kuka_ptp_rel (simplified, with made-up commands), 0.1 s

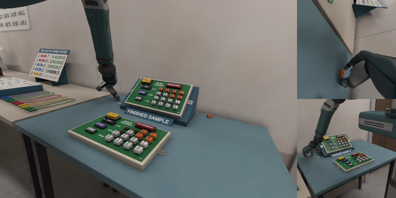R joints -32 88 66 -21 -44, 643 352 17, 47 -20 -86, 41 91 1, 18, tips 15 23 125, 15 70 126, 6 44 74. Torso joints 842. Base. Camera 22 -249 272, 82 50 -29, 53 -85 5

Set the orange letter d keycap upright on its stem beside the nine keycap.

PTP_REL {A1 -0.26, A2 0.89, A3 0.85, A4 -4.57, A5 -4.89}
GRIP(18.2)
